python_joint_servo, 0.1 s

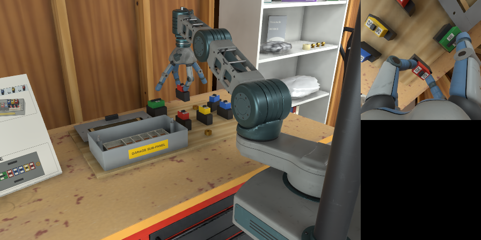R joints -11 22 58 28 30 94 -36, 727 -93 120, 3 3 -100, 99 -10 2, 34, tips 0 -26 156, 109 0 149, 0 27 157, -109 0 149. Torso joints 578. Base. Camera -246 622 476, 75 -54 -39, -59 -81 -1
arm.servo_j([-0.197, 0.388, 1.008, 0.487, 0.531, 1.634, -0.620])
arm.gripper.move(0.034)
arm.move_thumb(0.000, -0.026, 0.156)
arm.move_index(0.109, 0.000, 0.149)
arm.move_middle(0.000, 0.027, 0.157)
arm.move_ring(-0.109, 0.000, 0.149)
torso.move(0.578)
base.move(0.000, 0.000, 0.000)

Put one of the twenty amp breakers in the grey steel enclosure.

arm.servo_j([0.030, 0.124, 0.823, 0.699, 0.169, 1.583, -0.225])
arm.gripper.move(0.019)
arm.move_thumb(0.000, -0.013, 0.151)
arm.move_index(0.103, 0.000, 0.153)
arm.move_middle(0.000, 0.005, 0.146)
arm.move_ring(-0.103, 0.000, 0.153)
